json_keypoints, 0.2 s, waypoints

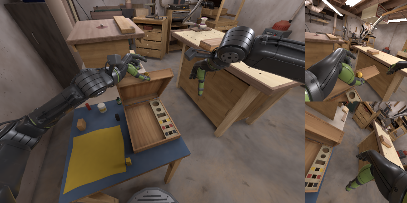R 501 -199 277, 0 -1 -100, 100 1 0, 96, tips 15 -12 123, 21 106 124, 4 106 125, -13 107 122, -28 104 102. L 530 17 337, 36 -78 -51, -90 -14 -41, 51, tips 15 -2 124, 15 -92 125, 6 -43 74, -10 -40 66, -22 -39 59. Base. Camera 104 -2 574, 70 -1 -71, -2 -100 0
{"right": {"points": [501.3, -197.7, 396.5, 442.8, -199.3, 276.7, 558.8, -198.6, 276.3], "thumb": [15.0, -12.0, 123.1], "index": [21.1, 105.6, 124.2], "middle": [4.0, 106.3, 125.3], "ring": [-12.5, 106.7, 121.6], "little": [-28.1, 104.4, 102.2]}, "left": {"points": [486.6, 111.1, 397.8, 498.1, 12.2, 322.1, 561.6, 22.4, 351.3], "thumb": [15.2, -2.3, 124.2], "index": [15.3, -92.4, 125.4], "middle": [6.0, -43.5, 74.1], "ring": [-9.9, -40.0, 66.0], "little": [-21.6, -39.0, 59.2]}, "base": [0.0, 0.0, 0.000]}

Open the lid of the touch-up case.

{"right": {"points": [501.3, -197.6, 396.5, 442.9, -199.3, 276.7, 558.9, -198.5, 276.2]}, "left": {"points": [529.8, 130.6, 413.4, 543.3, 28.5, 342.4, 608.0, 45.9, 364.9], "thumb": [15.2, -2.7, 125.2], "index": [15.6, -92.1, 125.4], "middle": [6.0, -43.5, 74.2], "ring": [-9.9, -40.0, 66.2], "little": [-21.4, -39.0, 59.2]}, "base": [0.0, 0.1, 0.000]}
